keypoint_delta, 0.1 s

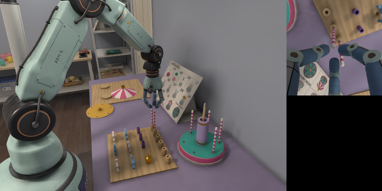R 28 423 796, 0 100 0, -76 0 65, 17, tips 0 -17 146, 14 8 146, -14 8 146. Base. Camera 616, -2 42 91, 100 5 0

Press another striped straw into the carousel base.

R501507499502500496496500502t500500500i500500500m500500500 B500500500
